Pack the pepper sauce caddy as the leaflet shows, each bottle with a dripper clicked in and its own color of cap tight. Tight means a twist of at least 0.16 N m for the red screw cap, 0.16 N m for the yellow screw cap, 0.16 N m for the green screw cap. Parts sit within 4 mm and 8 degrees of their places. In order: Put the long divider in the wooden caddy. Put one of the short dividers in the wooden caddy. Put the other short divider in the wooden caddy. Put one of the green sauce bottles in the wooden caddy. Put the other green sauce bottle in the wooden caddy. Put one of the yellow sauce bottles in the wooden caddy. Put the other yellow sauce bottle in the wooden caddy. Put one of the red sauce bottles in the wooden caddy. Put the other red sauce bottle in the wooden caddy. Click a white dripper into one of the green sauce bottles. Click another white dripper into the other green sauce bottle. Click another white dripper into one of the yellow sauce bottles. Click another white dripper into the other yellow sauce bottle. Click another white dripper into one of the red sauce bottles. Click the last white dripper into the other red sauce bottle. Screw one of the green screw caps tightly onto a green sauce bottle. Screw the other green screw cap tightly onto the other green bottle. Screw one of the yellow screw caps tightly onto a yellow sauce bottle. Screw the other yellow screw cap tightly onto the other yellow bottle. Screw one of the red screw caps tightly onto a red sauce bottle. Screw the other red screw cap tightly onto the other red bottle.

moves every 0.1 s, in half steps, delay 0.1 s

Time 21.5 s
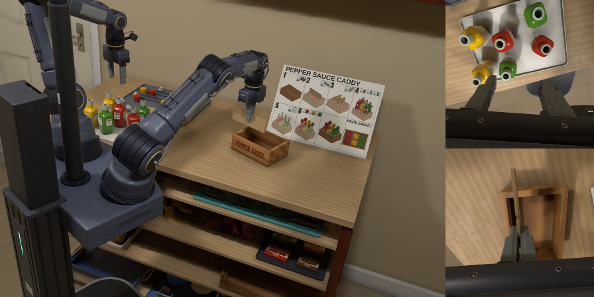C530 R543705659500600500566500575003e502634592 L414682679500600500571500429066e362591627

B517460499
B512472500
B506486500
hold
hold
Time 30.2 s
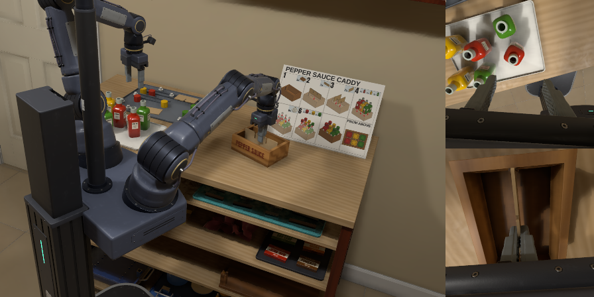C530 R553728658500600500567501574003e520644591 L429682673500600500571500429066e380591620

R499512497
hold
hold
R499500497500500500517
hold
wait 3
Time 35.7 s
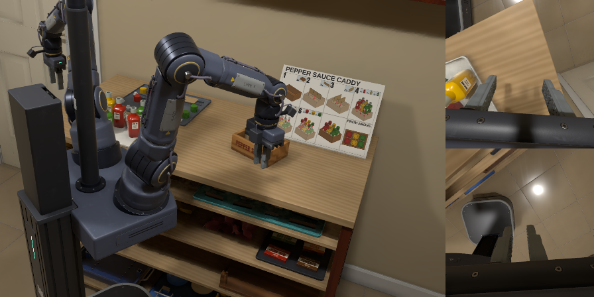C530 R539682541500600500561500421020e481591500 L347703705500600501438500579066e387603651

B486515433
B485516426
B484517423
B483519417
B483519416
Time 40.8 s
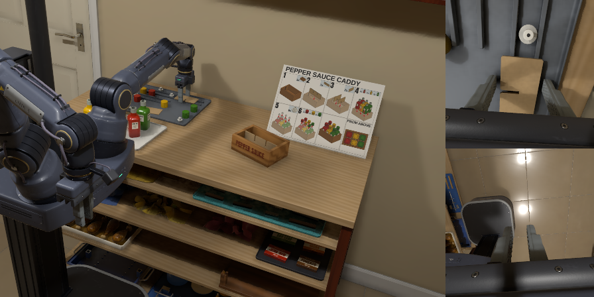C530 R432682469500600500461500408020e368591500 L471738767501600499537500593066e455656694

L499498497500502500460
L498498499500502500460
L498498499500500500460
hold
L498498499500500500460
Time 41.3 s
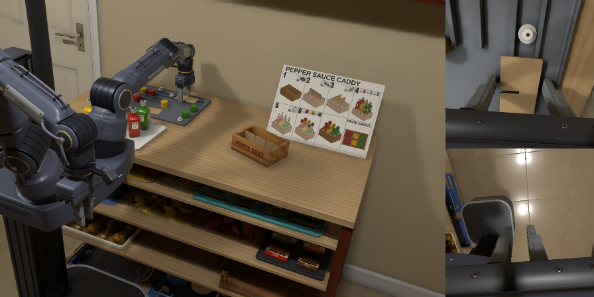C530 R432682469500600500461500408020e368591500 L471738767501600500538500592062e455656694

L498498499500500500490
L498498499500500500490
L499498497501500498490
hold
hold
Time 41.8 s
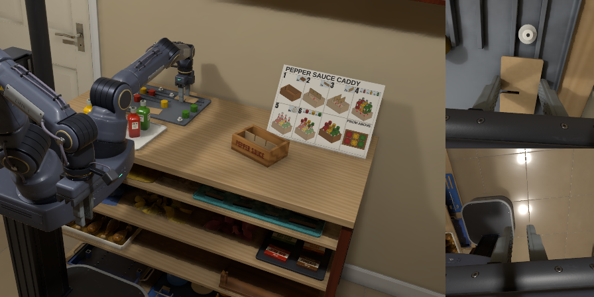C530 R432682469500600500461500408020e368591500 L471738767501600500538500593053e455656694

L498498499
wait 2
R514502525505498498500 L498470499
R532506555512496495500 L501442494502502501500
R547510583517492493500 L509430469504516497500
R554512596520492492503 L519440438505530494500
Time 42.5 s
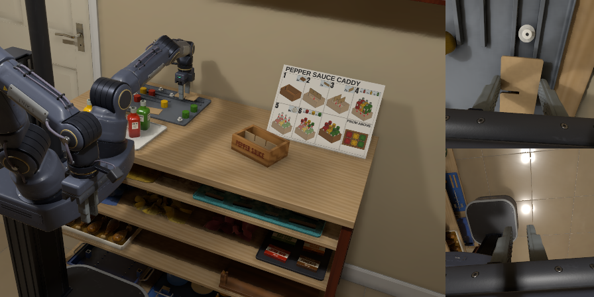C530 R435683475502600503463504407020e369591500 L471732767501600500538499592053e456652693

R561512608522492493500 L530454412509544491500
R563512616523492491500 L537470391512554490500
R562510623524490492500 L540482376512560490500
R560510626525490491500 L537484373512562490500
R558510627525490491500 L537484373508562489500
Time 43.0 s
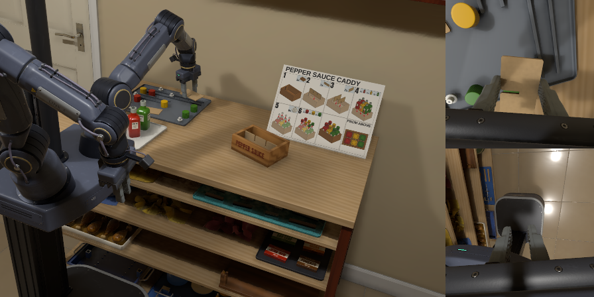C530 R451686503506597522470523407023e379590500 L480722744510599508571487570053e459622675

R557510633524490492500 L536482366507564486500
R551508631524492492500 L531482367506562485500
R548508633524492492500 L528482364502562483500
R544508636526490493500 L526482364500564482500
R542508637526490493500 L521482364500564482500
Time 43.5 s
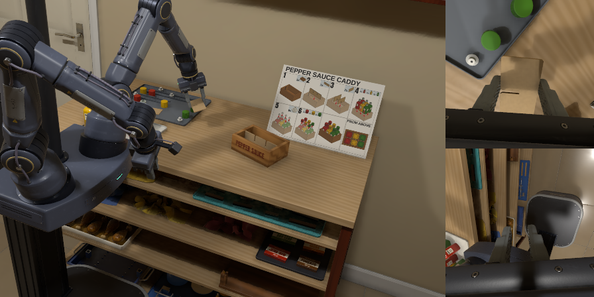C530 R465689537509590542480543412023e396591503 L489718710527596504594473520053e448603661

R537508637523492494500e572516526 L518482363500564482500
R534508635523492494500e572520531 L516480362498564483500
R531506640525492495500 L511480357493566483500
R528506636525492495500 L507480357489566483500
R522504618522492496500 L502480357488568485500
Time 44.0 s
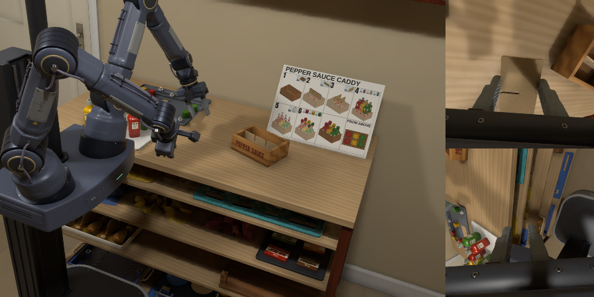C530 R475691572508579560488561422023e415596510 L494714675538591485585459467053e437596654

R516502590518494496500 L500480358488568485500
R509500557 L495478358487568486500
R501498523505498498500 L491478362484566487500
L485478364483568489500
L483480369481566493500
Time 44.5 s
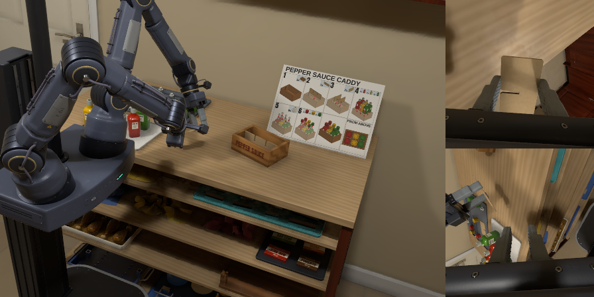C530 R479692593507571570493570429023e426602514 L494709639531583454547444432053e435594651

L480480370482568495500
R498500499 L480480379481564497500
L480482395484556496500
L485486420488542496500
L490490450492526498500
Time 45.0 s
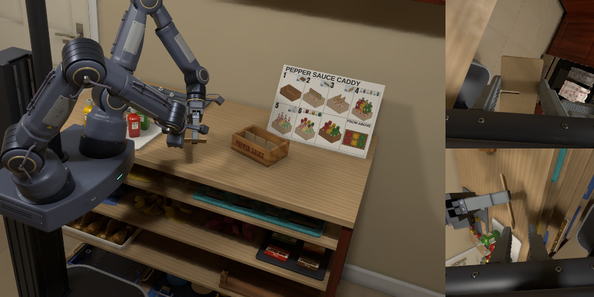C530 R479692593506571570493571430023e426602514 L490704607501573432502432427053e443597653

L495494479496510500500
L496498495
hold
hold
R499508506
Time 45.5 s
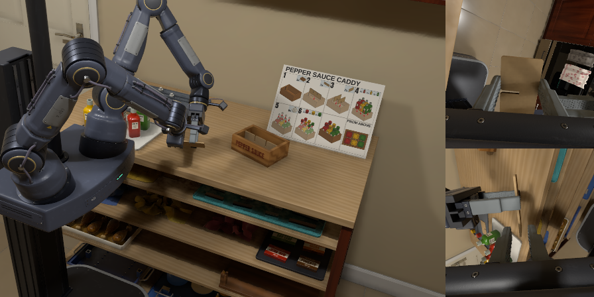C530 R479692593507571570493571430023e426602514 L489703601494570429493429430053e447599654

R501520521499500497500
R501530532
R502534535499500497500
R503532533
R501526528498500499500
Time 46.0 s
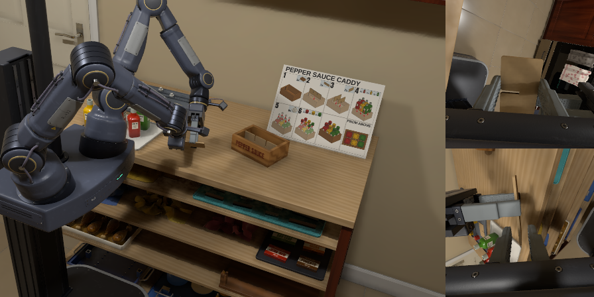C530 R480698598507571570494570429023e431605517 L489703601494571429493429430053e447599654

R500518518
hold
R497500501
R496496498501500498477
hold
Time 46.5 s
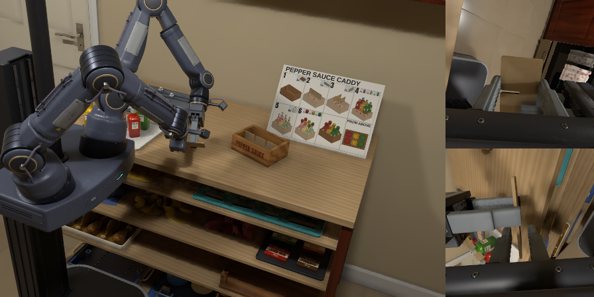C530 R480702602507572569494570428023e435608520 L489703601494571429493429430053e447599654

R498498499
hold
hold
hold
hold
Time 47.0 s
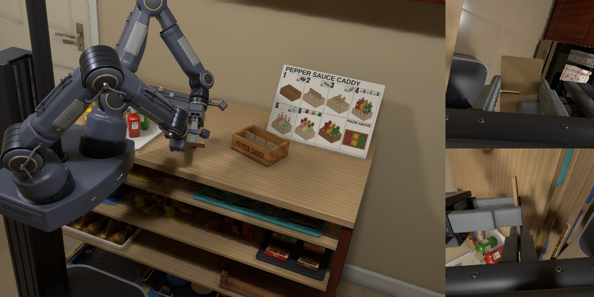C530 R480702602508572569495570429003e434608520 L489703601494571430493429430053e447599654

hold
L496498500500502500513
hold
hold
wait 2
L498498499
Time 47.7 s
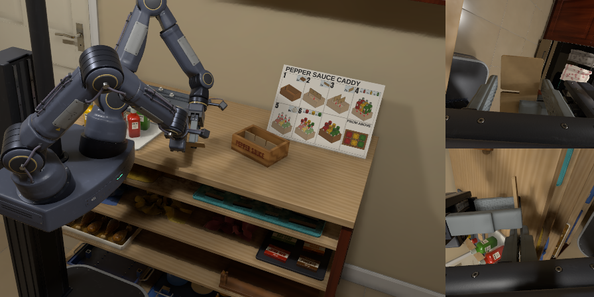C530 R480702602508572569495570429003e434608520 L489703601494571430493429430066e447599653

L499494502
L501480516
L501466532
L500460538
R497500492 L500464534503500499500
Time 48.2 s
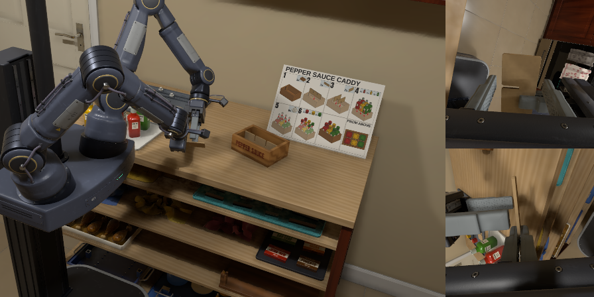C530 R480702602508571570495570429003e435608520 L489700604494571430493429430066e444597653

R501502467493506501500 L503472524513504498500
R507506434485512503500 L504480518524510497500
R510508399478518504500 L508478520539516495500
R512512373472522506500 L511472526549520492500
R510514363471526508500 L516466531554520487500
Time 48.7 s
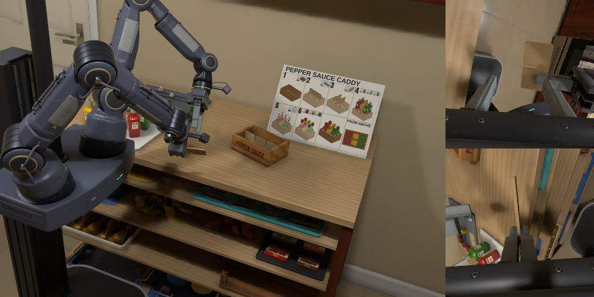C530 R482703590511578562488563423003e430604519 L491693612491581442487442420066e436594649

R510514361470526509500 L517466532555522486500
R506514359470526509500 L516466531553522485500
R504512358469526511500 L517468529549520483500
R501512360470526514500e485490519 L512472524539514486500
R497512359470526514500e496496521 L510480516528510490500
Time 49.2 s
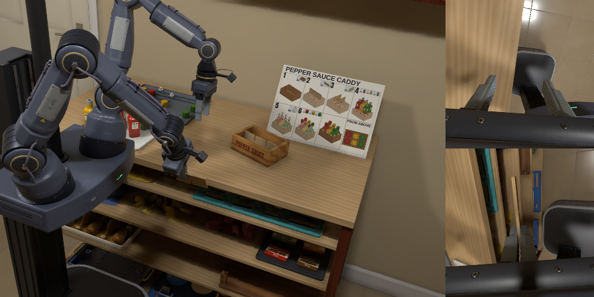C530 R485707555516591537465541416003e421598519 L495685619496599487466486407066e430591647

R494512359472526515500 L504488509514506494500
R490512359471526517500
R486512362472524519500
R486510371475524518500
R487508394481520515500
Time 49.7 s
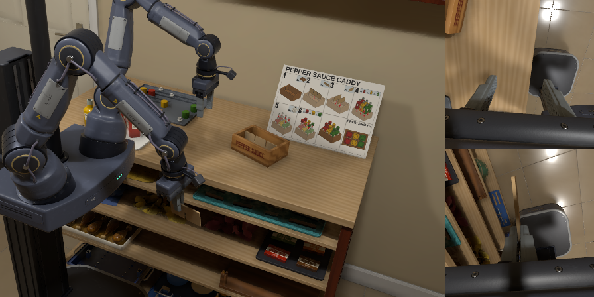C530 R483710519508599511442514419003e422598522 L497682622501600500461500408066e429591646

R490506425486514510500
R495502461
hold
hold
hold
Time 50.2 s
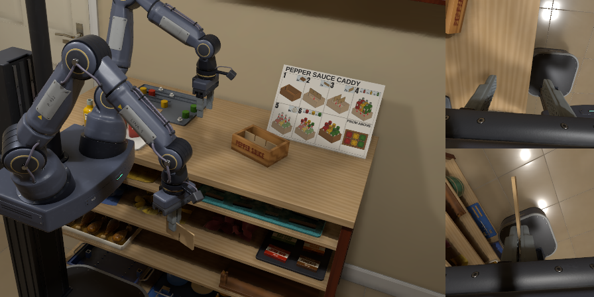C530 R482712502500600500434500425003e426601522 L497682622501600500461500408066e429591646

B500500503
B501498511
B503496522
B504494534
B505492545
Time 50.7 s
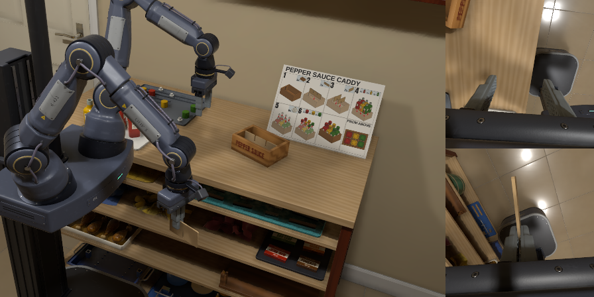C530 R485712505500600500437500422003e428601522 L495682625501600500465500406066e427591647

B506490554
R496498500 B508489564
B509488570
B509487575
B510487580
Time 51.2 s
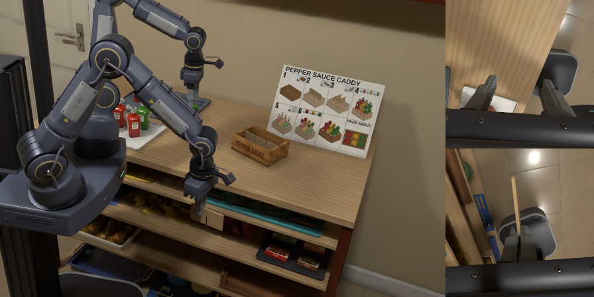C530 R500712523500600500455500411003e440601526 L485682642501600500486500401066e414591648

B510487582
B511486585
B510486583
R499498497500502500500 B509487578
B509487574
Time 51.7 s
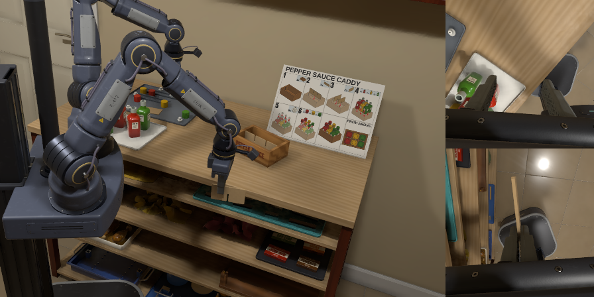C530 R515712551500600500483500401003e456601536 L465682660501600500515500401066e396591646

B508488566
B507490559
B506492551
B505493540
B504495530
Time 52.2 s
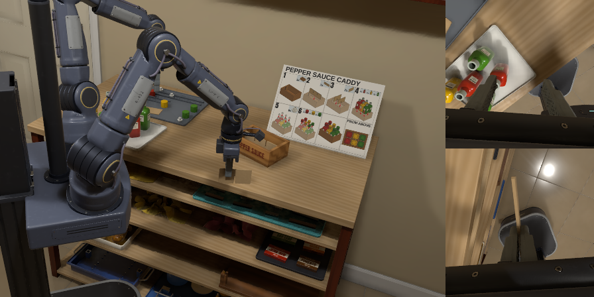C530 R519711573500600500504500400003e465601547 L447682669501600500536500407066e382591640

B502497518
B501498509
B501498509
B503497518
B505496532
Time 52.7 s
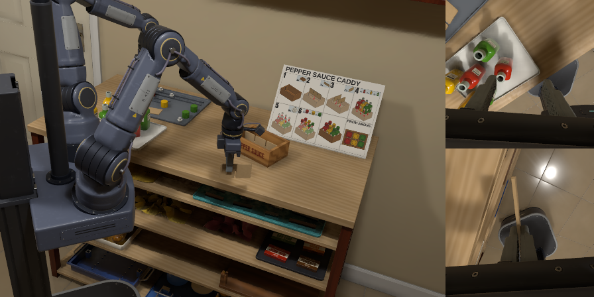C530 R520711579500600500510500401003e468601551 L442682671501600500542500409066e378591637

B506494543
B508492554
B509491563
B511490571
B512489577
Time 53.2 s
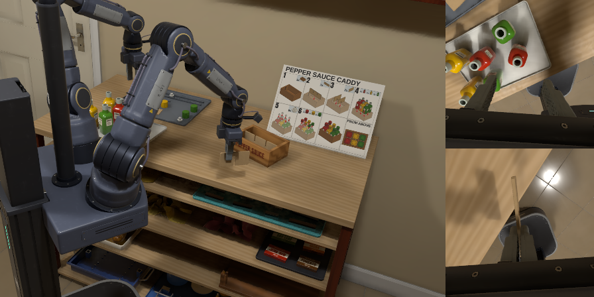C530 R519712600500600500528500404003e473601561 L426682676501600500558500418066e370591632

R499500497 B513489580
B512489581
B512489580
B512489579
R499498497 B511490573
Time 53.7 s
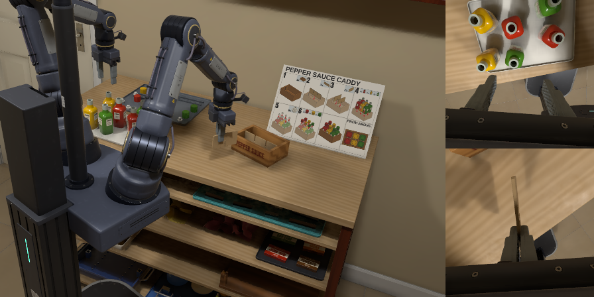C530 R511712631500600500554500416003e477601580 L400682677501600500578500438066e359591619

B510490566
B509491559
B507493548
B505495536
B504497526
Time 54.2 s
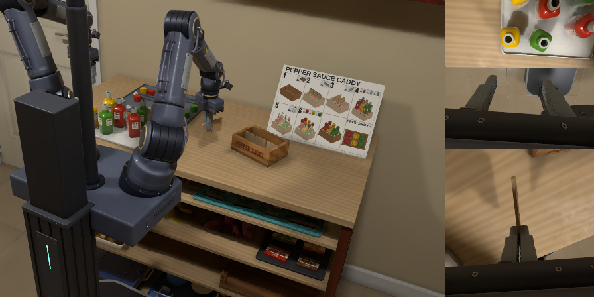C530 R499712651500600500570500429003e477601596 L381682673500600501590500456066e353591607

B502498512
hold
hold
hold
hold
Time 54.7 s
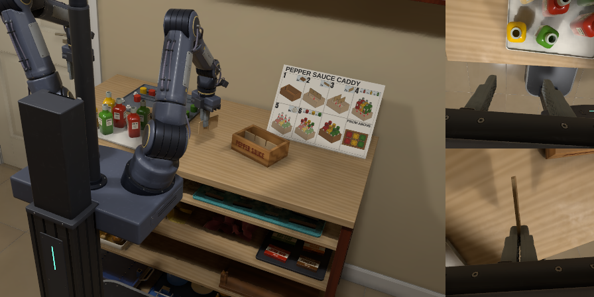C530 R497712654500600500573500431003e476601599 L378682672500600501591500459066e352591605

R524498501
R554498505
R585500510500498500500
R604500513
R613500512
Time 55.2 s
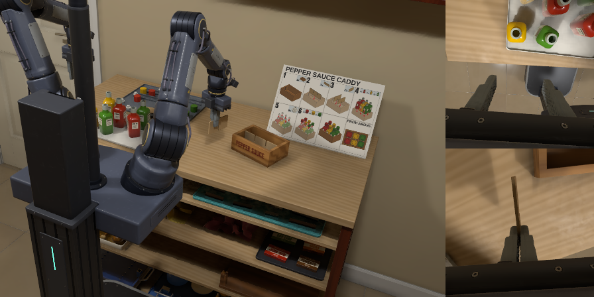C530 R509712656500600500573500432003e482603601 L378682672500600501591500459066e352591605

R619498510503498499500
R615498508
R610498505500498500500
R589498503500498500500
R560500502
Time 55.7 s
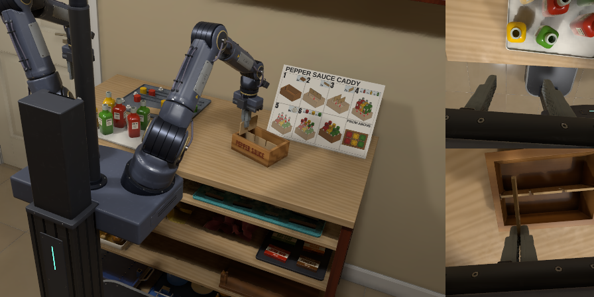C530 R539712659499600500574501433003e497611605 L378682672500600501591500459066e352591605

R530498500
R510498498
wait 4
R498498499
hold
hold
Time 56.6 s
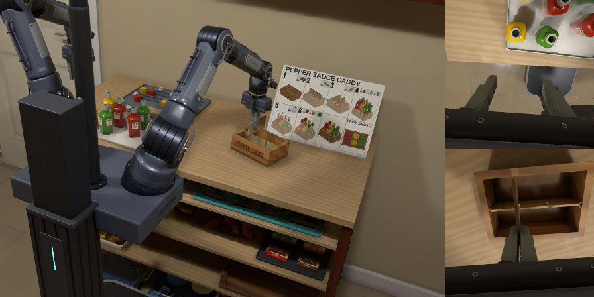C530 R544712659500600501575501433003e502614606 L378682672500600501591500459066e352591605

R500500500
hold
R499500497501500498500
R499510497505500496500
R499520497508500493500
R499520497507500495500
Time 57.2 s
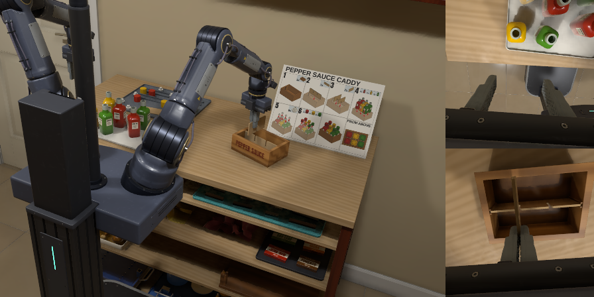C530 R544713659501600502575500433003e501614606 L378682672500600501591500459066e352591605

R499512497
R497506496
R496502495
R497500496496500503500
R501500498493500505500
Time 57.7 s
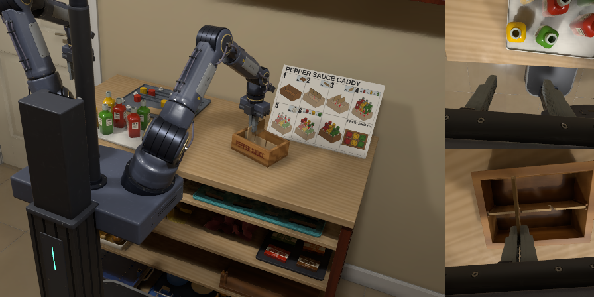C530 R544716659503600505575501433003e501613606 L378682672500600501591500459066e352591605

R503504499493500505500
R502506501
R501506498499500502500
hold
hold
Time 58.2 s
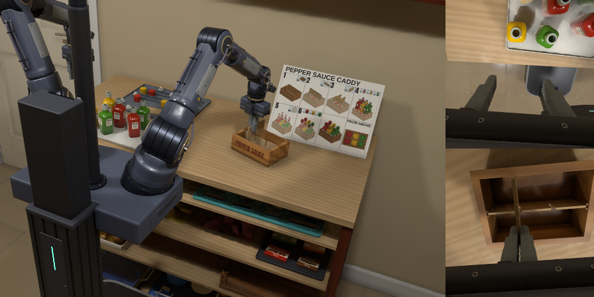C530 R544716659501600501575500433003e502615607 L378682672500600501591500459066e352591605

R501494498
R501482498
R501474498
R501472498
hold
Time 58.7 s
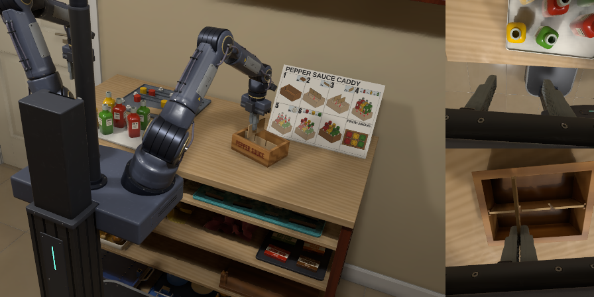C530 R544714659500600501575500434003e502615606 L378682672500600500591500459066e352591605

R499494497
hold
hold
R499510497505500496500
R497520496508500493500
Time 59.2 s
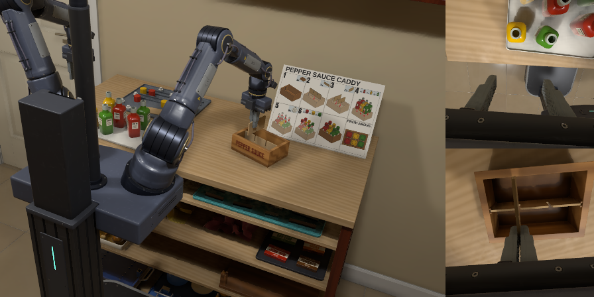C530 R544712659500600501575500433003e502614606 L378682672500600501591500459066e352591605

R497520496507500495500
R499512497
R498506495
R497502494
R497500496496500503500
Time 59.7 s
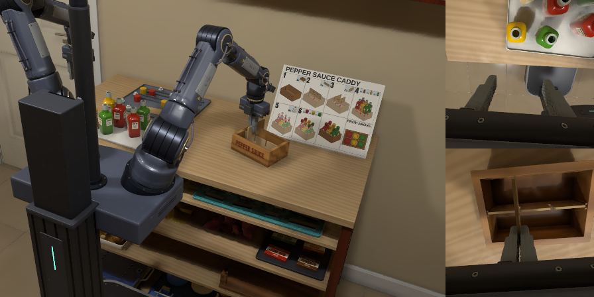C530 R544716659503600505575501433003e501613605 L378682672500600501591500459066e352591605

R499502497493500505500
R500504500493502505500
R500504500495500504500
R501502498
R501500498500500500500
